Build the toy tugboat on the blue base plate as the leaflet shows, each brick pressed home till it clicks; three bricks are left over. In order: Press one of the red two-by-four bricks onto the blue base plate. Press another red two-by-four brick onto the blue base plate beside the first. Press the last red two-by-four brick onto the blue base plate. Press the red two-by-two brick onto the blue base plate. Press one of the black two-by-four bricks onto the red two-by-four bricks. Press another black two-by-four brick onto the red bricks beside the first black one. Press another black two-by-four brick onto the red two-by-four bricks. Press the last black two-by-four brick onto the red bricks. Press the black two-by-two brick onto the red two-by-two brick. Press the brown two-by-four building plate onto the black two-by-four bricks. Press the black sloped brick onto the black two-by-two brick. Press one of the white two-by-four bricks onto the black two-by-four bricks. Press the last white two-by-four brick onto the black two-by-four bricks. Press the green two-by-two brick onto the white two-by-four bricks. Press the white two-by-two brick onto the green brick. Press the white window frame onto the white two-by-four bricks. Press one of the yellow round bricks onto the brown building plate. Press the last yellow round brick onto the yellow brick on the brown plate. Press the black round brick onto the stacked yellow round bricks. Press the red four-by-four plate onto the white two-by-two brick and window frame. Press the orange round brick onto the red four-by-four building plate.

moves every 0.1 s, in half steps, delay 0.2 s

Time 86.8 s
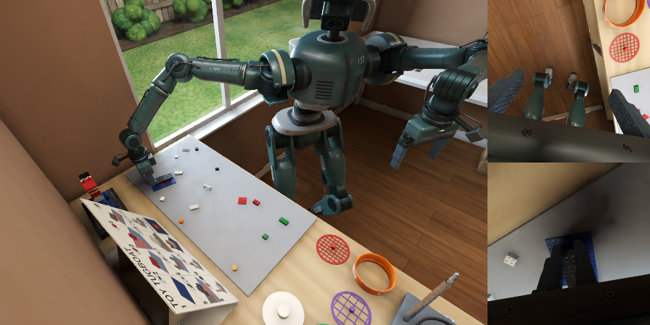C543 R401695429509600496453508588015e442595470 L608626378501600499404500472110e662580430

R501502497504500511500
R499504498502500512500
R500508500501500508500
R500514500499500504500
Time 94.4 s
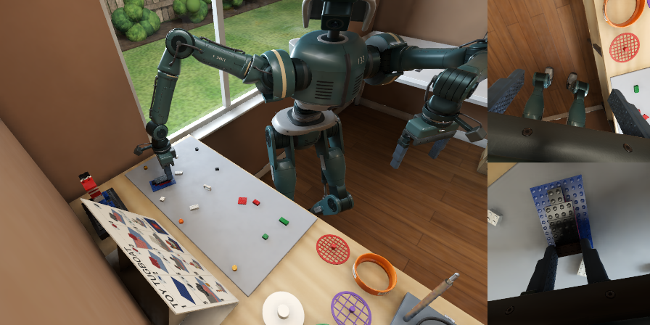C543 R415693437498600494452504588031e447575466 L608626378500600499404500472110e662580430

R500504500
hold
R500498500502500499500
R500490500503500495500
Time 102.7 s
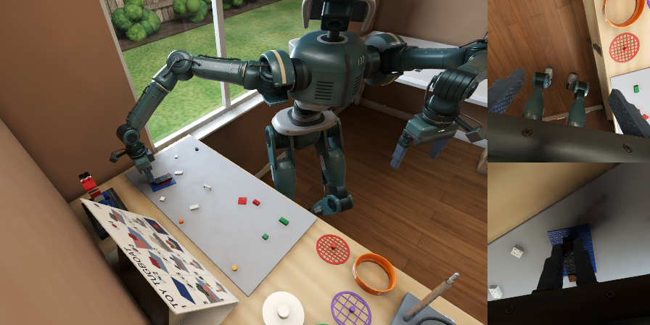C543 R401690429510599496452508588015e442595474 L608626378500600499404500472110e662580430

R501506502
R501512502
R500514500501500502500
R500510500
R503506503
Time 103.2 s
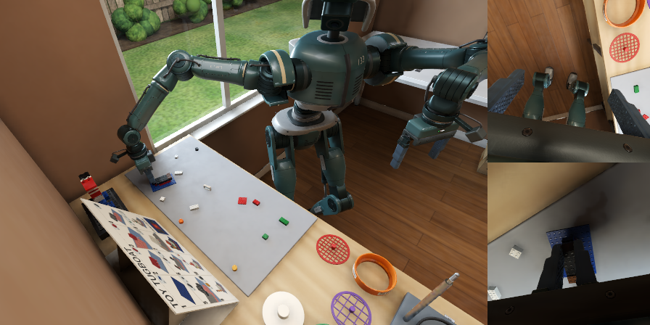C543 R401691430510599496453508588015e442595474 L608626378501600499404500472110e662580430

R506502504
R507502502
R506502498
R503504497503500503500
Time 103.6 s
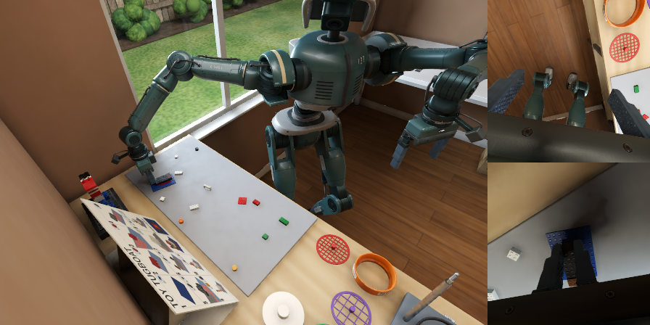C543 R401692430509600496452508588015e442595474 L608626378500600499404500472110e662580430

R503504497503500509500
R501504497504500511500
R499504498504500511510
R499504498502500506506
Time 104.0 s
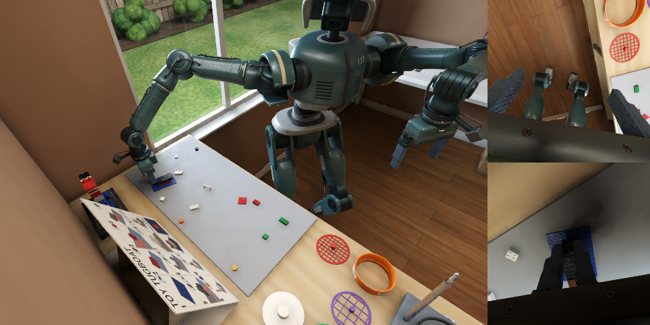C543 R402692430505600498452504588015e442593473 L608626378500600499404500472110e662580430

hold
R500500500
R500498500499500503500
R500486500497500505500
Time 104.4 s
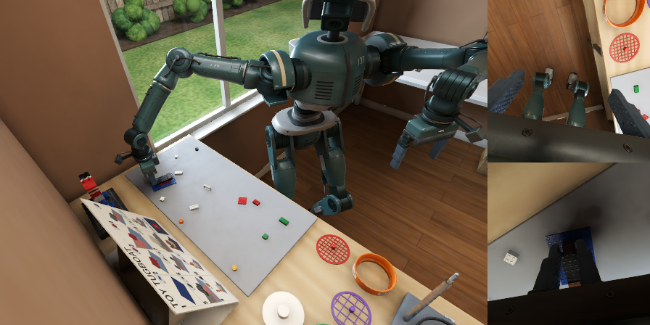C543 R402693429500600499452501588021e442592473 L608627378501600499404500472110e662580430

R500476500496500506500
R499480503497500505500
R500492500
hold
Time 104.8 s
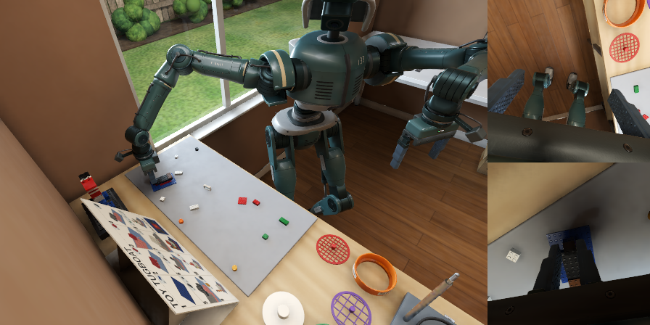C543 R402690429497600498452501588021e443590475 L608626378501600499404500472110e662580430

hold
R500500500500500500486
hold
hold
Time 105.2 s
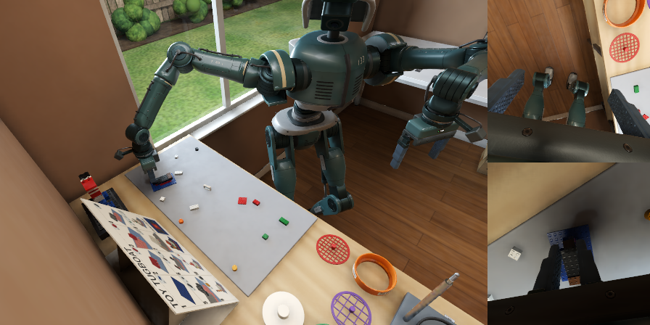C543 R402689429496600497452500588021e443589475 L608626378501600499404500472110e662580430

hold
hold
R500508500
R500518500
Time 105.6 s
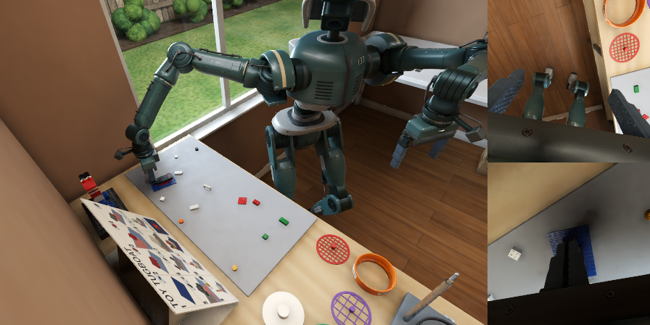C543 R402689429496600497452500588003e443589475 L608626378501600499404500472110e662580430

R503524501
R503530501502500499500
R503530501
R503530501
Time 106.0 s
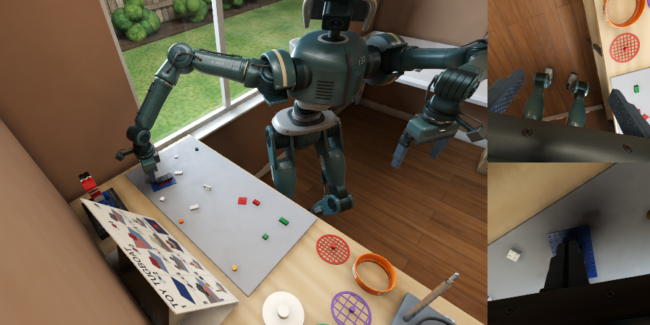C543 R402690429496600497453501588003e443590475 L609626378500600499404500472110e662580430

R503530501501498497500
hold
hold
R500516500
R500502500502500499500
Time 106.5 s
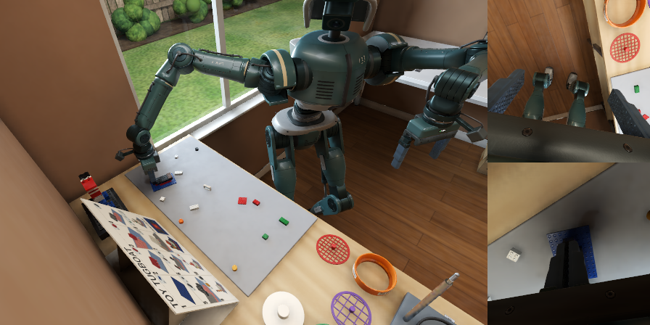C543 R402690429496600497452501588003e443590475 L609627378500600499404500472110e662580430

R500494500503500497500
R504486499502498493500
R519482487502484493500
R536484475501468497538
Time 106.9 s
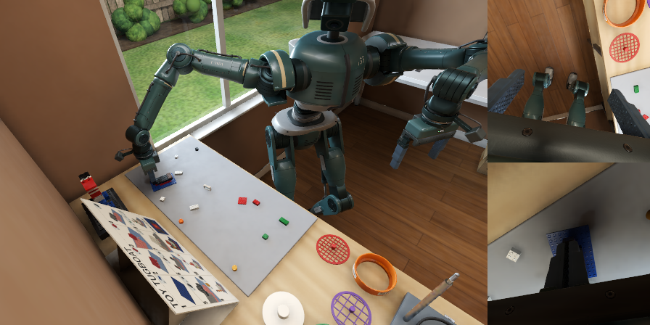C543 R402690430497600499452500588003e443589475 L608627378501600499404500472110e662580430

R552490466500454500500
R562492459500446500500
R567498455500442500500
R567504453500442500500
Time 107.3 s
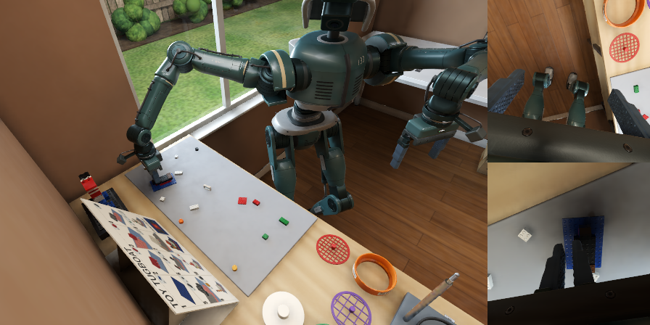C543 R409687425500600499435501576016e444588475 L608626378501600499404500472110e662580430

R567508453500442500500
R569510452502440499500
R567512455501440497500
R565516455499442498500
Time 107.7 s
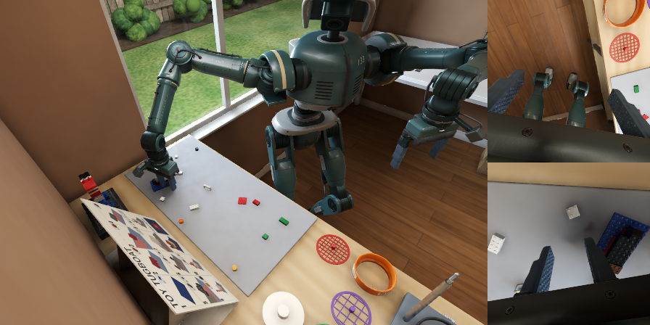C543 R423687415500600500409500542041e443587472 L608626378501600499404500472110e662580430

R565520455500442500500
R563522456500444500500
R553520464500452500500
R537516473500464500500
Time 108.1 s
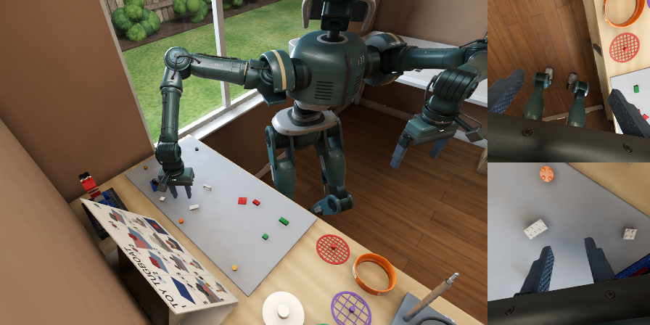C543 R437690405500600500400500499041e442590465 L608626378501600499404500472110e662580430

R520510485500480500500
hold
hold
hold
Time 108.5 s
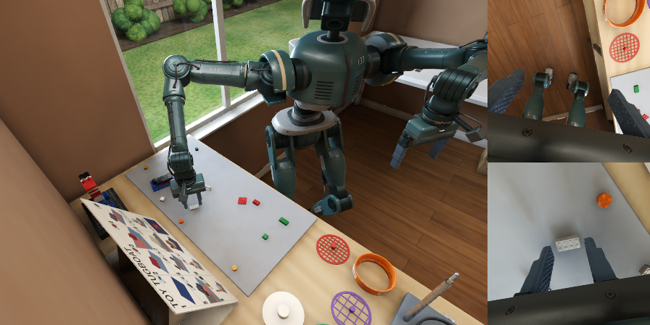C543 R446694399500600500404500471041e442593459 L608626378501600499404500472110e662580430

hold
R500512500
R501524502
R501524502
R501514502500500500460
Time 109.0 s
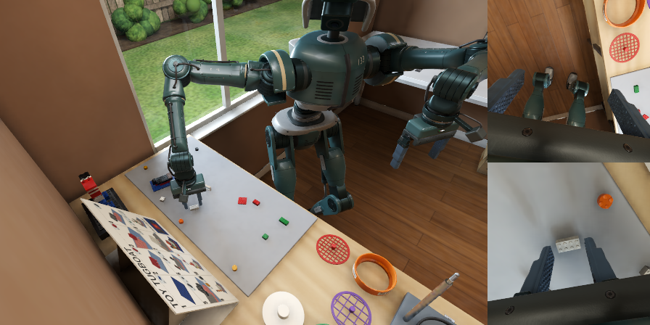C543 R446694399500600500404500472041e442594458 L608626378500600499404500472110e662580430

R500506500
hold
hold
hold
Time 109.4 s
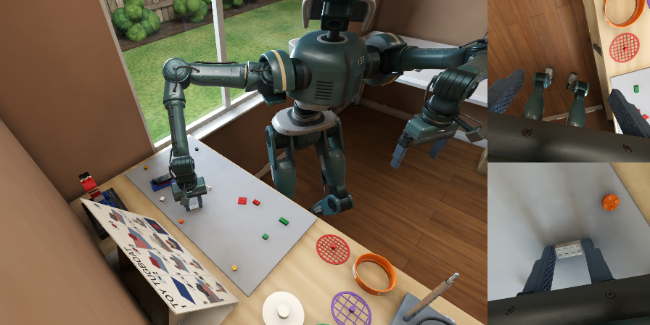C543 R446698399500600500404500472033e442595457 L608626378500600499404500472110e662580430

hold
R500496500
R500480500
R498464501499502498500
R487466513499516498500
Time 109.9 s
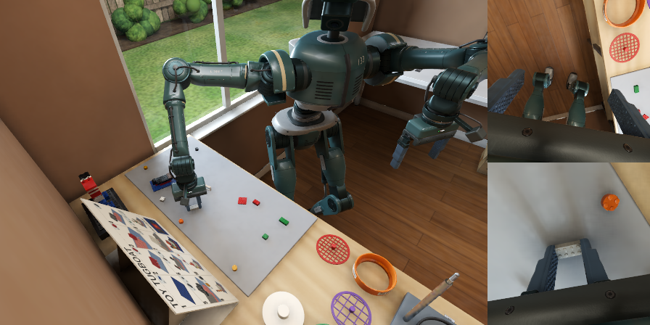C543 R446698399500600500404500472031e442595457 L608626378501600499404500472110e662580430

R473474528499532498500
R461480542497546497500e503484547
R453480549497556497500
R448482553497560497500
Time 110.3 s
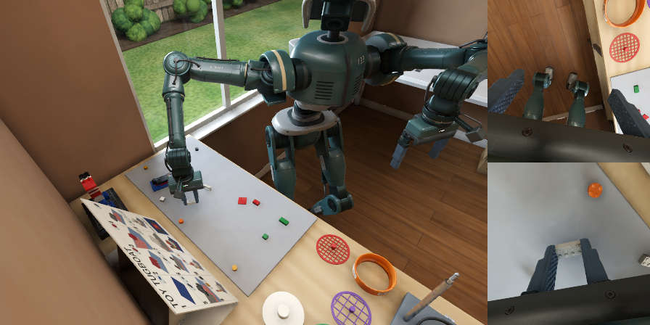C543 R443691402501600500401500483031e442591462 L608626378501600499404500472110e662580430

R447486555497558499500
R447488555497558499500
R446490554496558499500
R446494554496560499500
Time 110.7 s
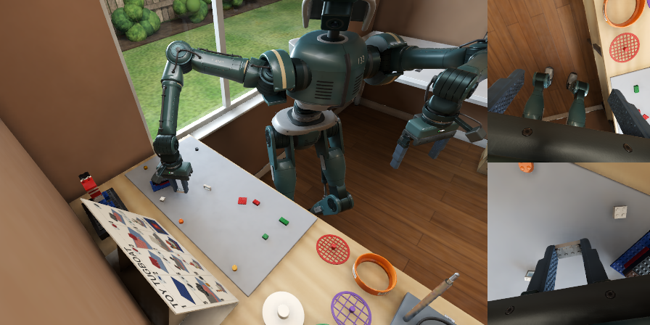C543 R432687413502600496403503525031e444586473 L608626378501600499404500472110e662580430

R447498555496558499500
R445502556496558499500
R448506553496556499500
R457510542496548501500
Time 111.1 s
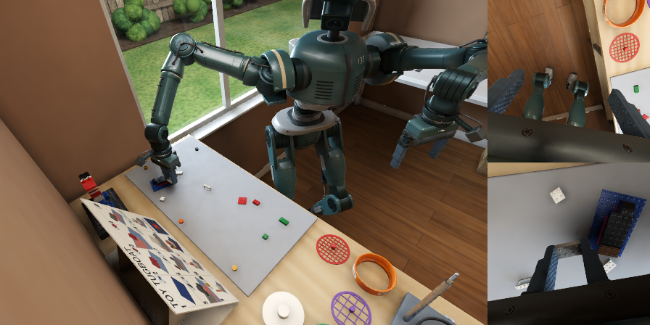C543 R421686425501600493423505564031e446583481 L608626378500600499404500472110e662580430

R468512531497536503500
R482508516499520503500
R494504506500506500500
hold
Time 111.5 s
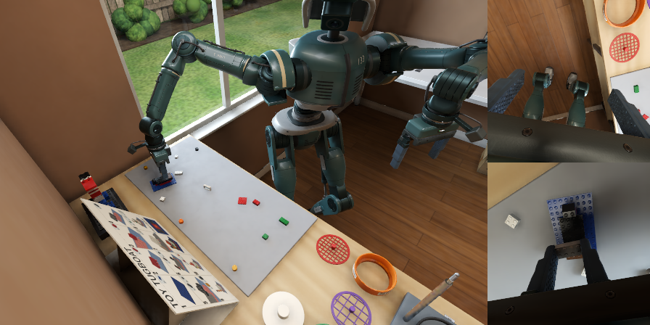C543 R412688434497599490450508586031e447583485 L608626378500600499404500472110e662580430

hold
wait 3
R501500497
hold
hold
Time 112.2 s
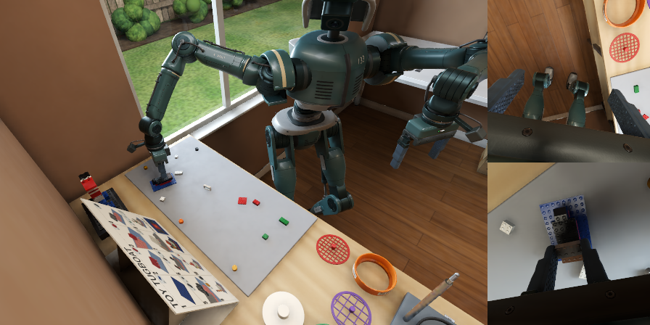C543 R411689435497599490452508588031e447584485 L608626378501600499404500472110e662580430

hold
R500510500
R498520501
R497520499
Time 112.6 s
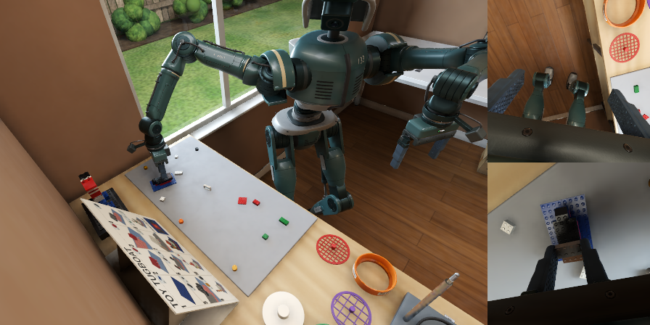C543 R411689435497599490452508588031e447584485 L608626378501600499404500472110e662580430

R497512499
R497506499
R495502497
R496502495
